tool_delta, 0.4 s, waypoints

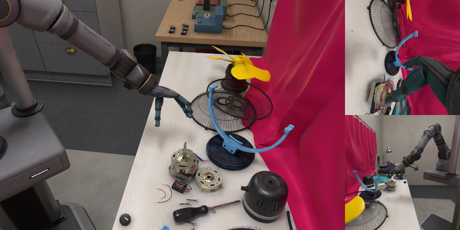R 3 501 604, 23 86 -45, 92 -4 38, 81, tips 13 -11 103, 18 89 104, 4 90 105. Camera 642, 0 63 78, 100 0 0

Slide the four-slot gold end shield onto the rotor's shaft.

done
